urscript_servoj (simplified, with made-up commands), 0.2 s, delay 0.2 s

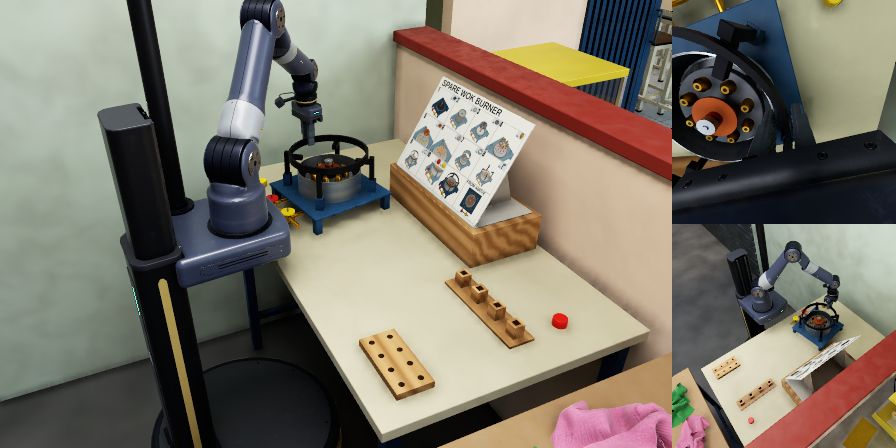R joints -44 46 78 -1 57 39, 419 345 178, 0 -3 -100, -11 99 -3, 20. Torso joints 583. Base. Camera -318 -1274 965, 39 76 -53, 88 -47 -2
servoj([-0.7743, 0.7958, 1.3671, -0.0258, 1.0005, 0.6801])
rq_move(208)
set_torso([0.583])
set_base([0.000, 0.000, 0.0000])

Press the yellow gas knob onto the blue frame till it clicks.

servoj([-0.7771, 0.7730, 1.3555, -0.0250, 1.0350, 0.6819])
set_base([0.000, 0.000, -0.0001])
